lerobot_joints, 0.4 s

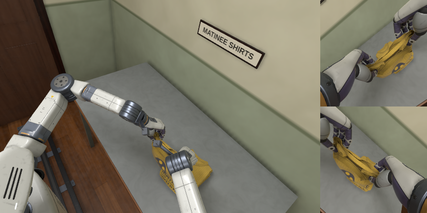R joints 110 40 -97 105 80 -65 60, 577 -89 276, -3 14 -99, 98 21 0, 5, tips 17 38 124, 21 58 126, 4 58 125, -13 52 121, -28 54 109. L joints 110 36 -96 104 79 -65 63, 573 58 276, -3 -14 -99, -98 22 0, 6, tips 15 -40 122, 21 -60 124, 4 -62 124, -13 -58 122, -28 -60 109. Torso joints 655. Base. Camera 209 -321 1026, 49 51 -71, 78 -63 8
{"right_j1.pos": 110.1, "right_j2.pos": 40.1, "right_j3.pos": -96.5, "right_j4.pos": 104.7, "right_j5.pos": 79.7, "right_j6.pos": -64.9, "right_j7.pos": 60.0, "right_grip.pos": 5, "right_thumb_x.pos": 16.5, "right_thumb_y.pos": 38.0, "right_thumb_z.pos": 123.9, "right_index_x.pos": 21.5, "right_index_y.pos": 57.8, "right_index_z.pos": 125.6, "right_middle_x.pos": 3.6, "right_middle_y.pos": 57.8, "right_middle_z.pos": 125.0, "right_ring_x.pos": -12.6, "right_ring_y.pos": 52.3, "right_ring_z.pos": 121.1, "right_little_x.pos": -27.9, "right_little_y.pos": 54.1, "right_little_z.pos": 109.4, "left_j1.pos": 110.0, "left_j2.pos": 36.5, "left_j3.pos": -96.2, "left_j4.pos": 104.1, "left_j5.pos": 79.2, "left_j6.pos": -65.2, "left_j7.pos": 63.2, "left_grip.pos": 6, "left_thumb_x.pos": 15.1, "left_thumb_y.pos": -39.8, "left_thumb_z.pos": 121.6, "left_index_x.pos": 20.5, "left_index_y.pos": -59.8, "left_index_z.pos": 124.3, "left_middle_x.pos": 3.9, "left_middle_y.pos": -61.8, "left_middle_z.pos": 123.9, "left_ring_x.pos": -12.7, "left_ring_y.pos": -58.5, "left_ring_z.pos": 121.6, "left_little_x.pos": -27.9, "left_little_y.pos": -59.6, "left_little_z.pos": 108.9, "t1.pos": 655.2, "forward.pos": 0.0, "left.pos": 0.0, "turn_left.pos": 0.0}

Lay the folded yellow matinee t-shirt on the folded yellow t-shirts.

{"right_j1.pos": 110.1, "right_j2.pos": 39.9, "right_j3.pos": -96.6, "right_j4.pos": 104.6, "right_j5.pos": 79.7, "right_j6.pos": -64.9, "right_j7.pos": 60.0, "right_grip.pos": 0, "right_thumb_x.pos": 15.3, "right_thumb_y.pos": 43.5, "right_thumb_z.pos": 122.1, "right_index_x.pos": 21.2, "right_index_y.pos": 53.5, "right_index_z.pos": 124.3, "right_middle_x.pos": 3.8, "right_middle_y.pos": 56.7, "right_middle_z.pos": 124.8, "right_ring_x.pos": -12.6, "right_ring_y.pos": 52.7, "right_ring_z.pos": 121.1, "right_little_x.pos": -27.8, "right_little_y.pos": 54.0, "right_little_z.pos": 109.4, "left_j1.pos": 110.0, "left_j2.pos": 36.7, "left_j3.pos": -96.2, "left_j4.pos": 104.2, "left_j5.pos": 79.2, "left_j6.pos": -65.2, "left_j7.pos": 63.0, "left_grip.pos": 0, "left_thumb_x.pos": 15.9, "left_thumb_y.pos": -44.6, "left_thumb_z.pos": 119.8, "left_index_x.pos": 20.3, "left_index_y.pos": -54.8, "left_index_z.pos": 122.7, "left_middle_x.pos": 3.9, "left_middle_y.pos": -61.4, "left_middle_z.pos": 124.0, "left_ring_x.pos": -12.7, "left_ring_y.pos": -58.2, "left_ring_z.pos": 121.5, "left_little_x.pos": -27.9, "left_little_y.pos": -59.5, "left_little_z.pos": 109.0, "t1.pos": 655.2, "forward.pos": -2.9, "left.pos": -54.7, "turn_left.pos": 1.9}
